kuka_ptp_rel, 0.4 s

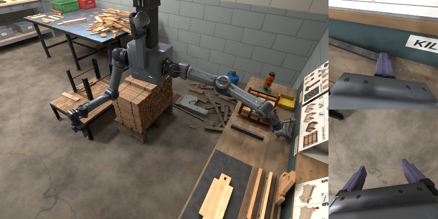R joints 20 4 12 76 0 -96 -13, 537 -358 604, 0 0 -100, 0 100 0, 94. L joints 16 92 -47 26 -44 -10 -57, 86 1062 877, -23 73 -64, 97 9 -24, 0. Torso joints 270. Base. Camera 1106 679 1746, -67 -33 -66, -45 89 2

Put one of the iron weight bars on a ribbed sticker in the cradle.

R: PTP_REL {A1 0.10, A2 0.03, A3 -0.01, A4 -0.13, A5 0.07, A6 0.05, A7 -0.07}
L: PTP_REL {A1 -3.74, A2 3.32, A3 -3.05, A4 8.68, A5 -5.74, A6 -4.67, A7 9.93}
SET_base({forward 0.1, left 0.0, turn_left -0.05})
